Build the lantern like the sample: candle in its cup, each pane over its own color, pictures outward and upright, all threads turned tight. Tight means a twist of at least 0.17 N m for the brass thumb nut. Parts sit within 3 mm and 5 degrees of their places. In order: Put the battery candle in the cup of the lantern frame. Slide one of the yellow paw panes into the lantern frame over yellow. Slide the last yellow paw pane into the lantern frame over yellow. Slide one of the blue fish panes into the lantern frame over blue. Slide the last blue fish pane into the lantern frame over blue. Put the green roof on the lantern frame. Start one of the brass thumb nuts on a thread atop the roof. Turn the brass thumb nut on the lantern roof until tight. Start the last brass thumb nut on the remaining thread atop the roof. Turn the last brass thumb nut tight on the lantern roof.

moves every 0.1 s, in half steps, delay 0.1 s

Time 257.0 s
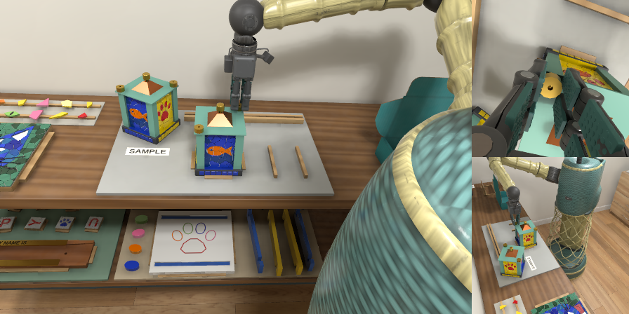C540 R511621452500600500499500400020e629541463

R500500500500606500500
R499500498500606500500e495482494
R499500498500606500500
R499500498500608500500
R499500498500608500500
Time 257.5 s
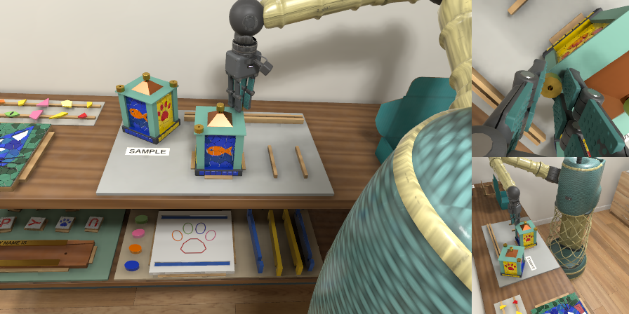C540 R511621452500600501411500454020e628534460

R499500498500608500500e493478490
R499500498500608500500
R499500498500606500500
R499498498500574500500
R499498498500532500500
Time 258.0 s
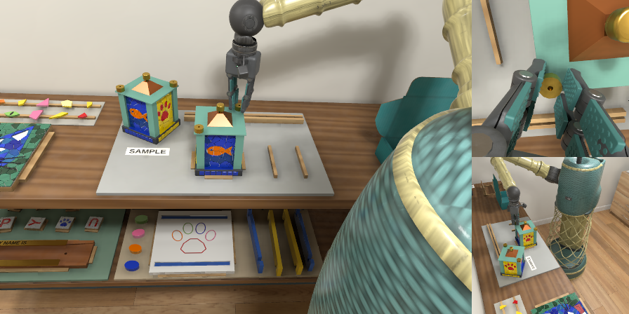C540 R511622452500600501408500539021e627529458

hold
hold
hold
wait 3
R499498498500542500500
R499498498500582500500e493480490
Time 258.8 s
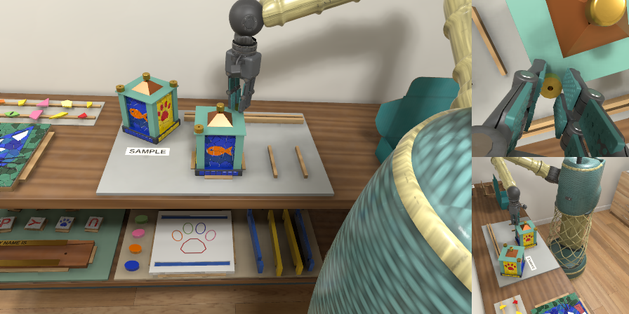C540 R511622452500600501416500555020e626526457

R499498498500566500500
R499498498500528500500
hold
hold
R499498498500500500515
